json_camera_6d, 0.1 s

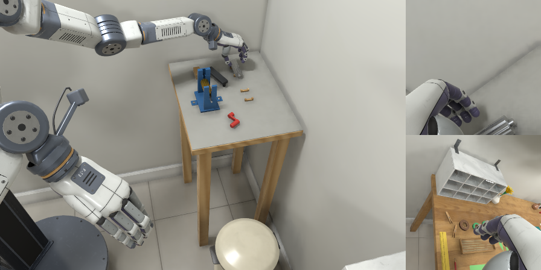R -149 136 606, -1 66 76, 92 29 -25, 96, tips 15 -12 123, 21 106 124, 4 106 125, -13 107 122, -28 104 102. L 127 -281 1348, 20 61 77, -95 31 0, 36, tips 15 -22 125, 21 -72 125, 4 -72 126, -13 -73 121, -28 -75 109. Camera 886, 1 -66 -76
{"right": {"position": [-0.149, 0.136, 0.606], "rotation": [0.380, -0.697, 0.607, 0.925, 0.290, -0.246], "gripper": 0.096, "thumb": [0.015, -0.012, 0.123], "index": [0.021, 0.106, 0.124], "middle": [0.004, 0.106, 0.125], "ring": [-0.013, 0.107, 0.122], "little": [-0.028, 0.104, 0.102]}, "left": {"position": [0.127, -0.281, 1.348], "rotation": [0.239, 0.733, -0.636, -0.951, 0.309, -0.001], "gripper": 0.036, "thumb": [0.015, -0.022, 0.125], "index": [0.021, -0.072, 0.125], "middle": [0.004, -0.072, 0.126], "ring": [-0.013, -0.073, 0.121], "little": [-0.028, -0.075, 0.109]}}

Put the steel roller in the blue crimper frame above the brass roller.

{"right": {"position": [-0.148, 0.136, 0.606], "rotation": [0.381, -0.697, 0.607, 0.925, 0.291, -0.246], "gripper": 0.096, "thumb": [0.015, -0.012, 0.123], "index": [0.021, 0.106, 0.124], "middle": [0.004, 0.106, 0.125], "ring": [-0.013, 0.107, 0.122], "little": [-0.028, 0.104, 0.102]}, "left": {"position": [0.128, -0.271, 1.360], "rotation": [0.230, 0.736, -0.637, -0.953, 0.303, 0.006], "gripper": 0.035, "thumb": [0.015, -0.021, 0.124], "index": [0.021, -0.072, 0.125], "middle": [0.004, -0.072, 0.126], "ring": [-0.013, -0.073, 0.121], "little": [-0.028, -0.075, 0.109]}}
